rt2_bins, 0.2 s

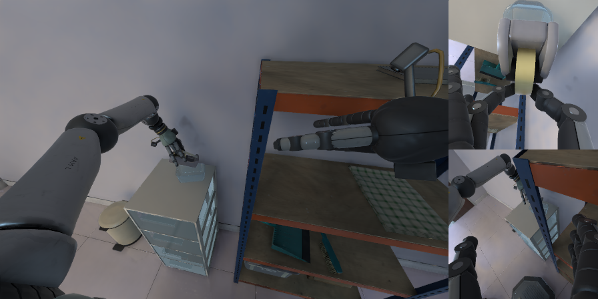R 395 -65 567, 42 76 -50, 76 -60 -27, 126, tips 0 -75 145, 23 74 147, 0 74 147, -23 74 147. L 711 392 204, 16 -44 -88, 94 35 -1, 12, tips 0 16 144, 23 -89 140, 0 -14 146, -23 -80 145. Camera 141 22 719, 77 19 -61, 24 -97 0

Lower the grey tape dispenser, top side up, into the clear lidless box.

0 128 128 128 128 128 128 0 128 128 128 128 128 128 128 128 128 128 128 128 128 127 128 128 128 128 255 128 128 128 128 128 128 128 128 128 128 128 128
